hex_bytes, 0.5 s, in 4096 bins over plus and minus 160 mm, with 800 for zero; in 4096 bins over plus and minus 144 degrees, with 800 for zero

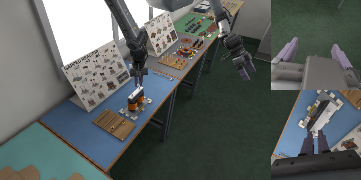R 11 634 773, 0 100 0, -98 0 -17, 15. L 633 590 799, 52 71 -48, -68 0 -73, 94. Base. Camera 799, -1 66 75, 100 1 0

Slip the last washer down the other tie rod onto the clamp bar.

7C87B4870800800800DBC800800800800800800000800800800
